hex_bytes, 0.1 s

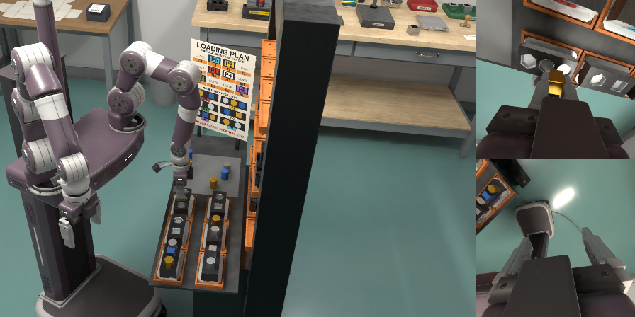R -348 1039 1000, 0 100 0, -47 0 -88, 94. L -123 1300 1477, 1 100 2, 5 2 -100, 26. Base. Camera 1399, 4 60 80, 100 -7 0

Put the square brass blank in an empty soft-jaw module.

7FF8048018008008000007F995E7FA8067E2830FF7800800800
